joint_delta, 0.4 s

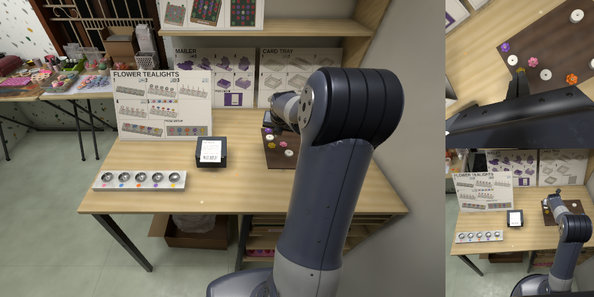R joints 11 32 85 -12 34 20, 609 -133 114, 46 -21 -86, -39 -92 1, 1. Torso joints 424. Base. Head -6 45. Camera 22 145 632, 70 -7 -71, -10 -99 0

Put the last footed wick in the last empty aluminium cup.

R384434568441519618499 B500500500
